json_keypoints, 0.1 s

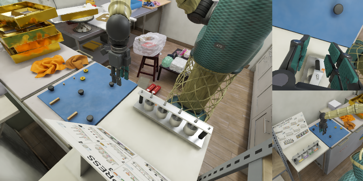R 760 -267 153, -1 0 -100, -100 -9 1, 42. Camera 1092 81 567, -56 -42 -72, -65 76 7
{"arm": {"points": [761.4, -267.1, 273.2, 791.2, -264.1, 152.8, 729.1, -269.9, 153.5]}}

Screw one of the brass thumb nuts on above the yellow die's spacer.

{"arm": {"points": [772.0, -320.0, 260.8, 802.1, -317.7, 140.5, 739.9, -323.5, 141.1]}}
